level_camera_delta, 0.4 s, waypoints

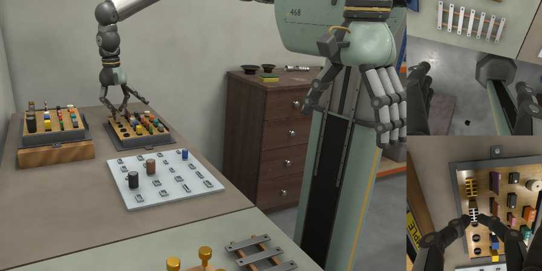R -295 353 1137, 5 100 2, 91 -6 42, 8, tips 0 -14 145, 23 102 130, 0 12 147, -23 103 129. L 228 160 492, 1 100 -1, -55 1 84, 126, tips 0 76 145, 23 -74 147, 0 -74 147, -23 -74 147. Base. Camera 433, 1 37 93, 100 -3 0

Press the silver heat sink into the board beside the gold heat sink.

R500502501501500500492t500508500i500500500m500493500r500500500 L500500500501500501500 B500500500
